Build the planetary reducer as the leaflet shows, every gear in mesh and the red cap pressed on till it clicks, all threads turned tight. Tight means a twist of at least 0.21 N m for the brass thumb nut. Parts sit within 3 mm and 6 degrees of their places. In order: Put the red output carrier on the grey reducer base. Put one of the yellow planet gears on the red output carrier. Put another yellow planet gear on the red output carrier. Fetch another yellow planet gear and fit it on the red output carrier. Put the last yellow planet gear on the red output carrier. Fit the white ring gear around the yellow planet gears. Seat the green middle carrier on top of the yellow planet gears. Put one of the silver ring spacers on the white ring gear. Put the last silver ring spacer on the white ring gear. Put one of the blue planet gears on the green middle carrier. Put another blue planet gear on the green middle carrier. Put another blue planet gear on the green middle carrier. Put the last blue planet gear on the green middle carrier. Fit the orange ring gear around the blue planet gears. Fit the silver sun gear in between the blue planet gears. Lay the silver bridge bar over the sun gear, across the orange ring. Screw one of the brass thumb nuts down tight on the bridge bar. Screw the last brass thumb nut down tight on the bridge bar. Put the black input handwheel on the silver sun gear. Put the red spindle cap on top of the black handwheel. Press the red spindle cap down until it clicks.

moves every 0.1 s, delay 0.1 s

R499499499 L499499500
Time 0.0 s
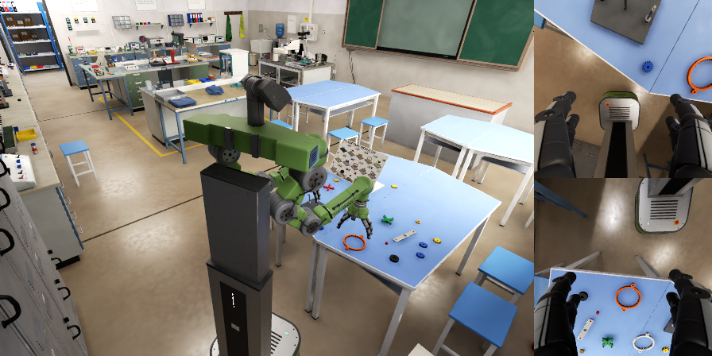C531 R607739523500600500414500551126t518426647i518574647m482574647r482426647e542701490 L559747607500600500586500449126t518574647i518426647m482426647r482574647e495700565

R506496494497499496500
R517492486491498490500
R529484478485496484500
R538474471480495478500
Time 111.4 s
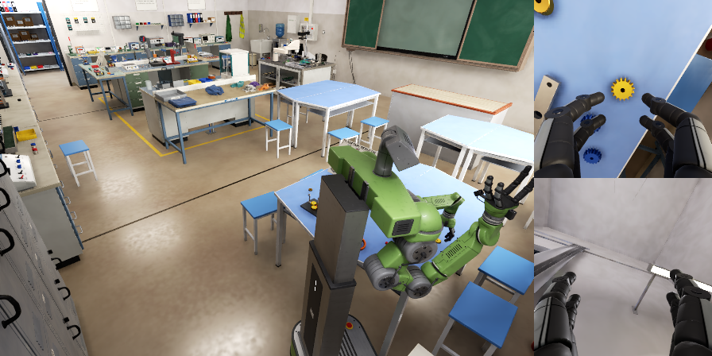C531 R692618443493401490404509473126t518426647i518574647m482574647r482426647e645738443 L753794573499600500586501450052t518534647i518466646m482467647r482533647e679719554

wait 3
L499500501
hold
L499499500
hold
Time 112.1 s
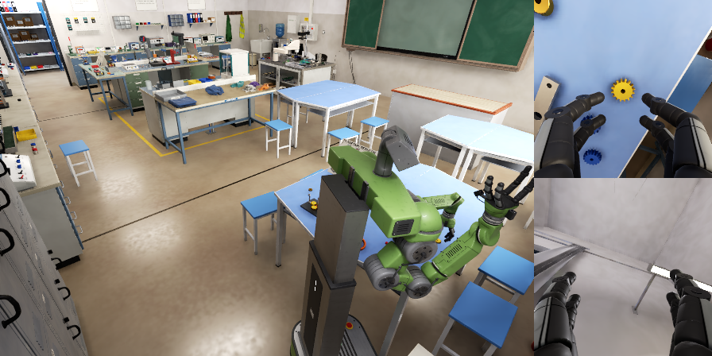C531 R692618442493401490404509473126t518426647i518574647m482574647r482426647e645738443 L753794573499600500586501450052t518534647i518466646m482467647r482533647e679720554

hold
L497512498500501499500t500501500i500499500m500499500r500501500
L496523497499502499500
L495522497
L498511499
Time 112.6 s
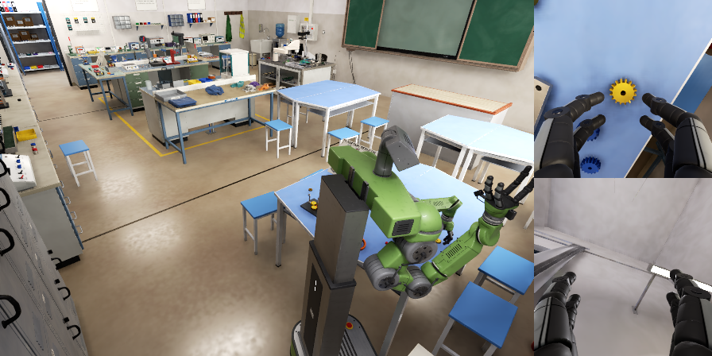C531 R692618442493401490404509473126t518426647i518574647m482574647r482426647e645738443 L752801572500600499586500448053t518534647i518466646m482466647r482534647e678722554

L499507499
L499506500
L499505500
L499504500
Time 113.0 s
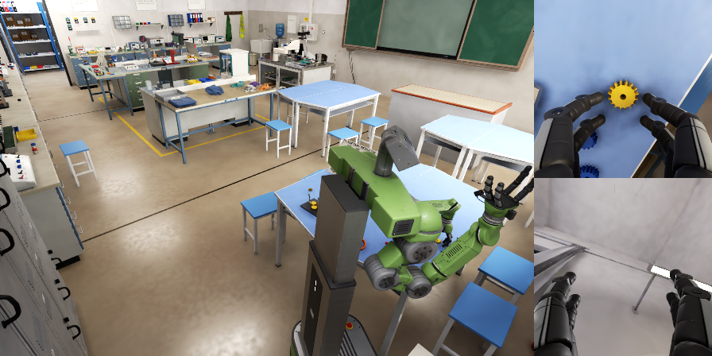C531 R692618442493401490404509473126t518426647i518574647m482574647r482426647e645738443 L752804572500600499585500448053t518534647i518465646m482466647r482534647e679723554

hold
hold
hold
Lt500494500i500505500m500505500r500494500
Lt500489500i500511500m500511500r500489500
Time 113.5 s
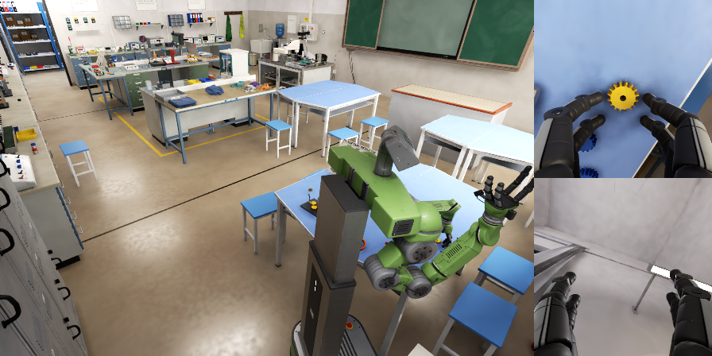C531 R692618442493401490404509473126t518426647i518574647m482574647r482426647e645738443 L752805572500600499586500448053t518534647i518465646m482466646r482534647e679723554

Lt500488500i500512500m500512500r500488500
Lt500494500i500510500m500506500r500495500
Lt500500499i500499500m500505500r500496500
Lt500495498i500505499m500503499r500497499
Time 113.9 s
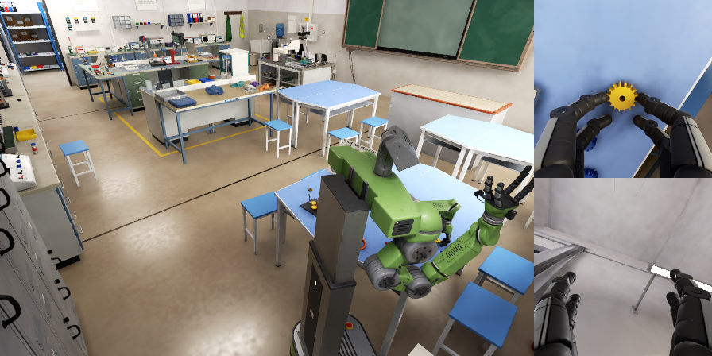C531 R692618442493401490404509473126t518426647i518574647m482574647r482426647e645738443 L752805572500600500586500448039t518526648i518471647m482476647r482523647e679723554

Lt500491497i500510497m500508497r500492497
Lt500490497i500512497m500508497r500492497
Lt500492498
hold
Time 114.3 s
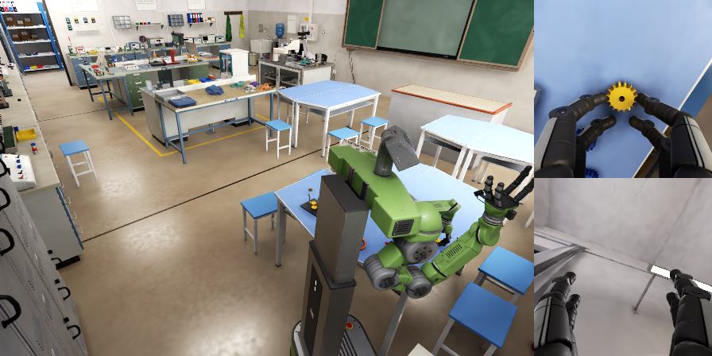C531 R692618442493401490404509473126t518426647i518574647m482574647r482426647e645738443 L752805572500600500586500448038t518525646i518471646m482484644r482516644e679723554

Lm500501500r500499500
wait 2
L498494499
L498488499
L497480501500498500500
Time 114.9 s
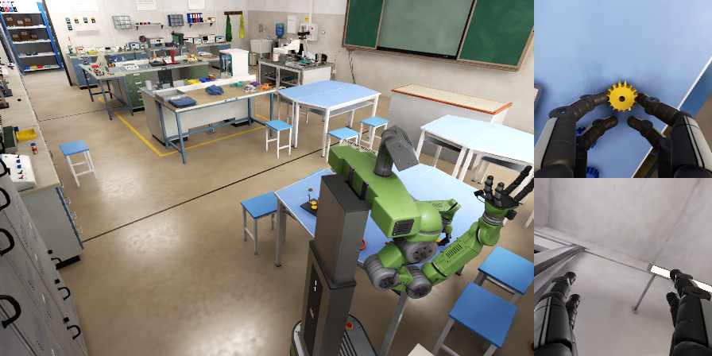C531 R692618442493401490404509473126t518426647i518574647m482574647r482426647e645738443 L752804572500600500585500448038t518525646i518471646m482486644r482514644e679723554

L491475505500495500500
L477477513500491500500e478510503
L464484520500487500500
L456489525500484501500
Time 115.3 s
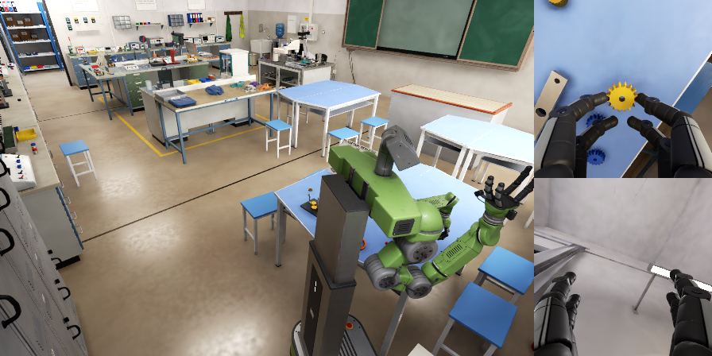C531 R692618442493401490404509473126t518426647i518574647m482574647r482426647e645737443 L746795576501600500590499457038t518525646i518471646m482486644r482514644e673725555

L453492527500482501500
L452493528500480501500
L452494528500479501500
L453493528500478502500
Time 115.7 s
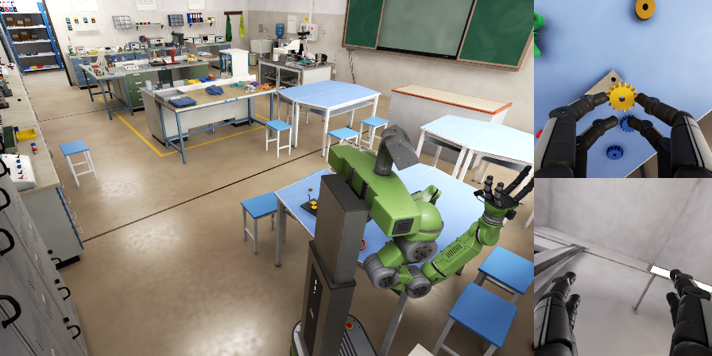C531 R692618443493401490404509473126t518426647i518574647m482574647r482426647e645737443 L727791587502600500598498482038t518525646i518471646m482486644r482514644e656732556

L453493527499476502500
L452493527499475501500
L452493527500475501500
L452493528500474502500
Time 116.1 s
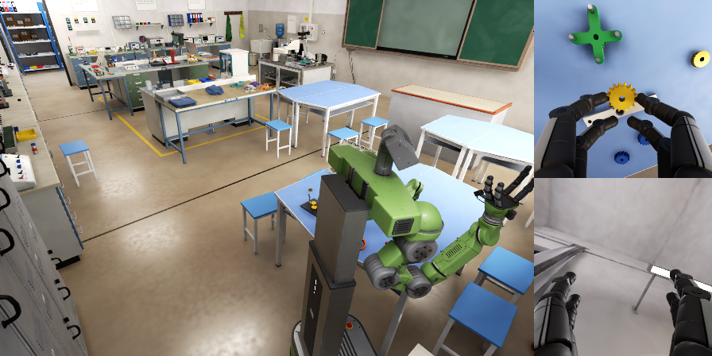C531 R692618443493401490404509473126t518426647i518574647m482574647r482426647e645737443 L707788598502600499599498516038t518525646i518471646m482486644r482514644e643736557

L453493528500473502500
L453494528500473501500
L452493528500472501500
L452493527500471501500
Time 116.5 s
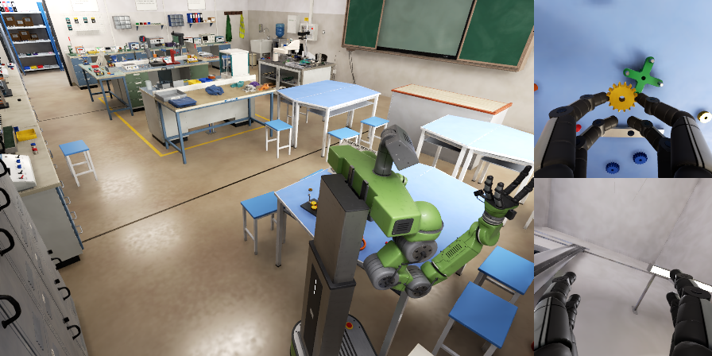C531 R692618443493401490404509473126t518426647i518574647m482574647r482426647e645737443 L688785610502600500585499552038t518525646i518471646m482486644r482514644e633737558

L452493527500471501500
L452494527499472501500
L453493528500472502500
L453493528500472502500
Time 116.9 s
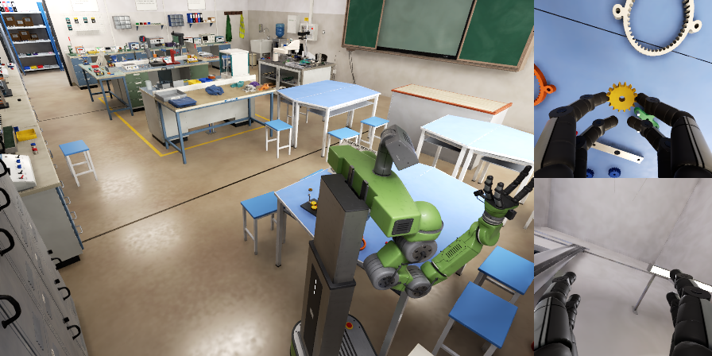C531 R692618443493401490404509473126t518426647i518574647m482574647r482426647e645737443 L668782621502600499557500582038t518525646i518471646m482486644r482514644e626737559

L452493527500472501500
L452493527500472501500
L453493527500473501500
L453492527500474501500
